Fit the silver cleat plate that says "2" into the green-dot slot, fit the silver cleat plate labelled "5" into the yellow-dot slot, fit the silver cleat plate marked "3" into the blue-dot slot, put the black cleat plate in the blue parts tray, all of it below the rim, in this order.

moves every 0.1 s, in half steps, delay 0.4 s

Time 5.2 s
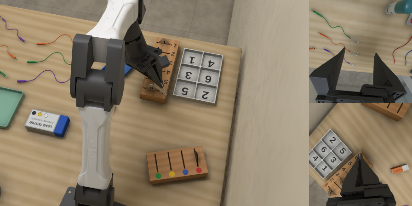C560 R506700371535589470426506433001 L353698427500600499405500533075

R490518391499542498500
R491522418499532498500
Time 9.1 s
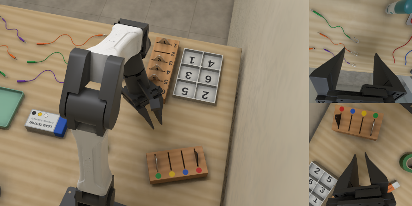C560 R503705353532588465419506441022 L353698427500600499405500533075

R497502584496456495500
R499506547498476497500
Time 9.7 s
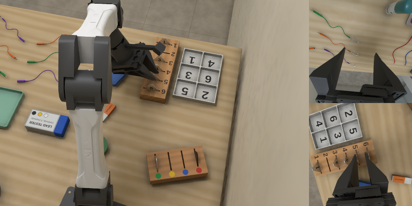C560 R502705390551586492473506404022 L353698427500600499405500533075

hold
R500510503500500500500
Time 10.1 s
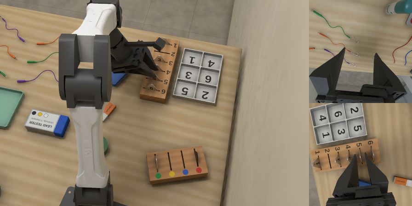C560 R502706392552585493478505403022 L353698427500600499405500533075

R498534501501500502500
R497534500
R499528498
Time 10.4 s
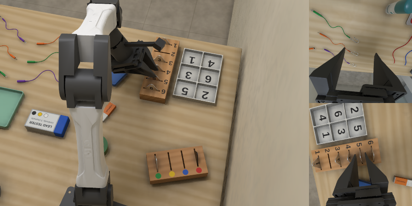C560 R502706392552585493477505403022 L353698427500600499405500533075

R502518499500502500500
hold
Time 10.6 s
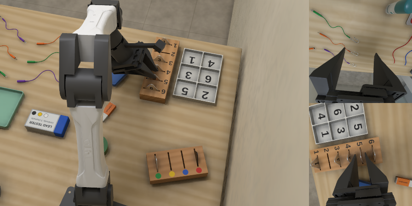C560 R502708392551586493477506403022 L353698427500600499405500533075

hold
R500506497498500501478
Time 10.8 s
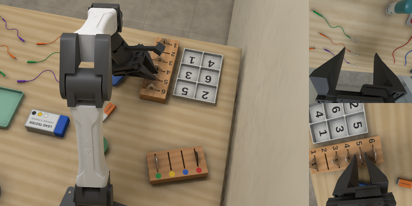C560 R502711392551586494477506403022 L353698427500600499405500533075

hold
R502508499
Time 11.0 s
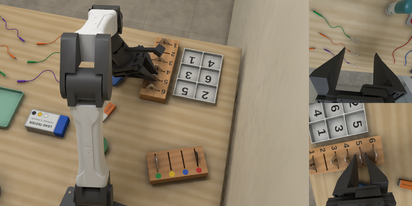C560 R501712393551586494477507403022 L353698427500600499405500533075

hold
R499506498500500500500
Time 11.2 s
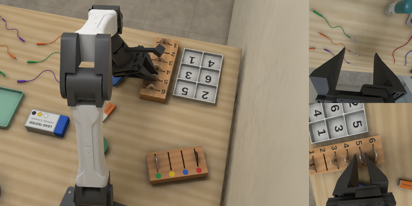C560 R502712392551586494477507403022 L353698427500600499405500533075

hold
hold
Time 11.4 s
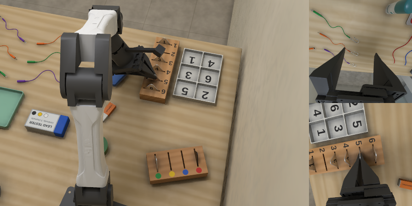C560 R502712392551586493477506403001 L353698427500600499405500533075

R502488499
R500470500501500502500
R500448503503500500500
R501432502
R505430491504506502500
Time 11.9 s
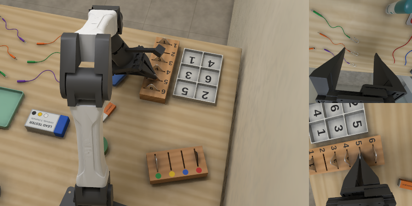C560 R502712392551586494477507403001 L353698427500600499405500533075

R506438475504514502500
R511462440502532503500
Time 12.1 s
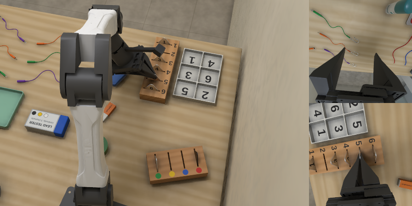C560 R502711392551586493477506403001 L353698427500600499405500533075

R517486405501550504500
R524506369502568506500
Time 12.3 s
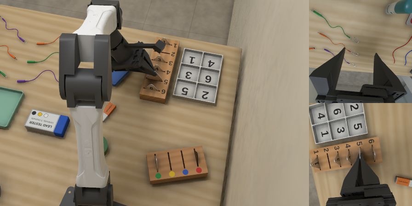C560 R502706392551586493477506403001 L353698427500600499405500533075

R528516341502582506500
R527522321502592503500
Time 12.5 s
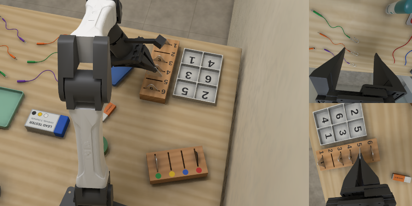C560 R502701391550586493474507404001 L353698427500600499405500533075

R524522316502596503500
R520524319501594502500
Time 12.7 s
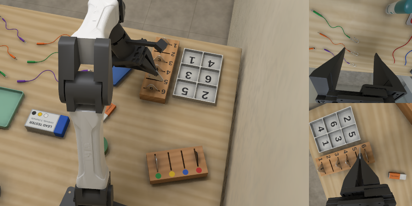C560 R503699384548587487462507408001 L353698427500600499405500533075

R518524336500586500500
R512522363499572498500
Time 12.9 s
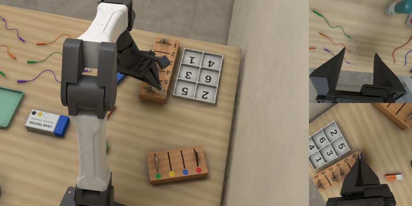C560 R505700375544588479447506415001 L353698427500600499405500533075

R508518394497556500500
R503512436497536500500
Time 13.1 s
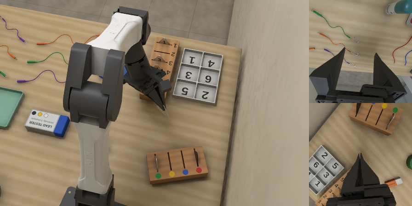C560 R509703355533588467421506439001 L353698427500600499405500533075

R501510466
R499506486
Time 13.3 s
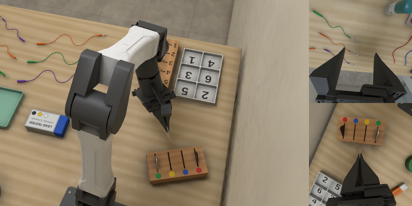C560 R511705341523588459408506461001 L353698427500600499405500533075

R498506494
R499506498
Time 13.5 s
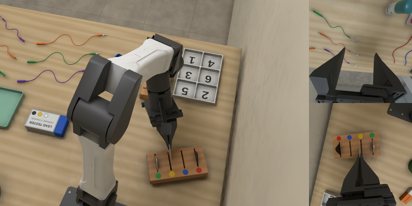C560 R512706331516588455403506478001 L353698427500600499405500533075

R499506498501502502500
hold
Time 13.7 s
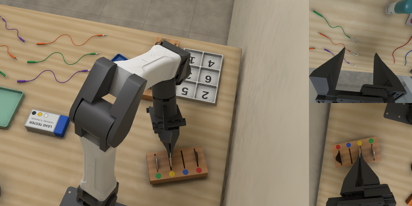C560 R512707327513587453401506485001 L353698427500600499405500533075

R499504498
hold
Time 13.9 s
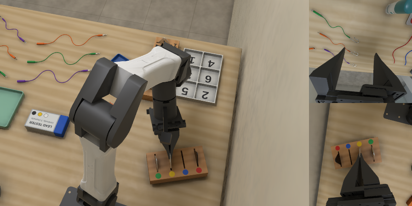C560 R512708327512587453401506485001 L353698427500600499405500532075

hold
R502504496497500500500
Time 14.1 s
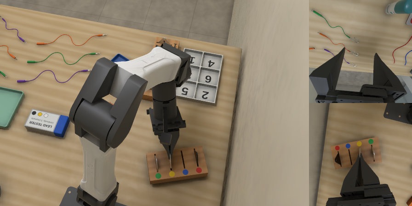C560 R512708327512587453401506486001 L353698427500600499405500533075

R503508495497498500500
R505514496
R503518498
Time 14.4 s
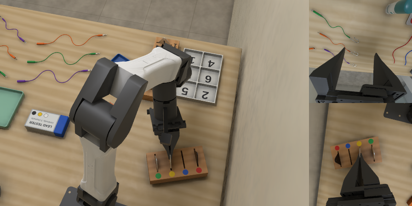C560 R512709327512588453401506486001 L353698427500600499405500533075

R502520499
R500518497
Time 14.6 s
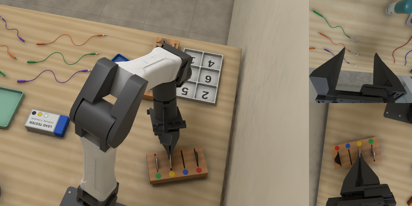C560 R513709327512587453401506486001 L353698427500600499405500533075

R500518497
R502518496
